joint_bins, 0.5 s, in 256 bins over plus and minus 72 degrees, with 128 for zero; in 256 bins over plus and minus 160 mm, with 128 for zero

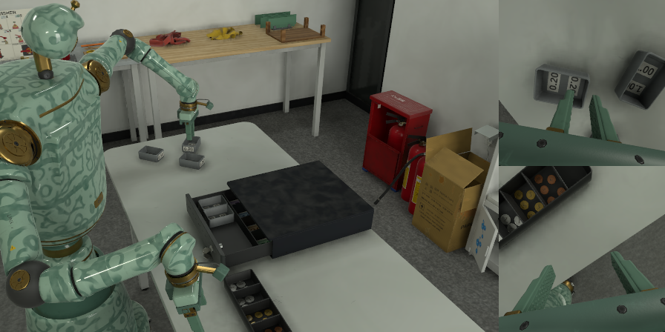R joints 45 48 -29 92 92 -114 49, 539 -382 887, 21 3 -98, 16 -99 0, 80. L joints 33 100 -65 96 112 -59 9, 291 596 827, -1 0 -100, -7 -100 0, 24. Torso joints 310. Base. Camera 734 -1100 1713, -10 85 -51, 99 12 0

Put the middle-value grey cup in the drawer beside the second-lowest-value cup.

128 128 128 128 128 128 128 184 123 120 123 124 117 139 131 55 128 128 128 128
